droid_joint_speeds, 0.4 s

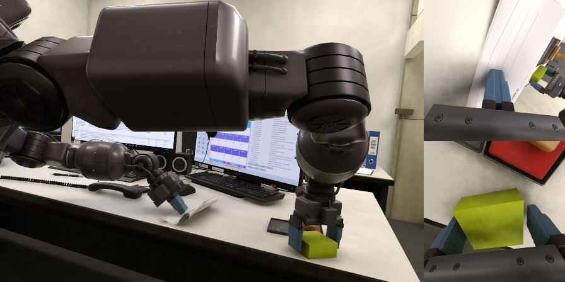R joints 68 97 -57 84 99 -64 -34, 662 -591 24, 0 0 -100, 65 -76 0, 94. L joints 95 23 -65 79 -117 45 -93, 718 -210 17, 18 -69 -70, 18 -68 71, 0. Torso joints 88. Camera -80 -614 294, 92 38 -8, 38 -92 8

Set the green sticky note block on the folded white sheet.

[0.00, 0.00, 0.00, 0.00, 0.00, 0.00, 0.01, 0.43, 0.00, 0.00, 0.00, 0.00, 0.00, 0.00, 0.00, 1.00, 0.000]
